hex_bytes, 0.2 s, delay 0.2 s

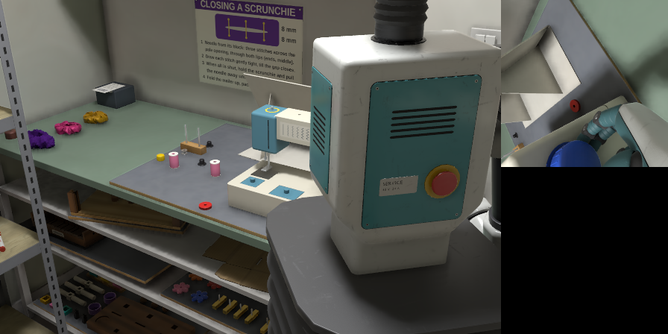R 281 570 1291, -84 -2 55, 26 87 42, 47, tips 16 15 124, 23 77 125, 6 76 125, -11 43 56, -22 42 51. Base. Camera 1570, -1 42 91, 100 2 0

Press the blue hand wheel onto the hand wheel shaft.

7FF80580F800800800AA77F37FF7FD800800800800800800800800800800800800800800800
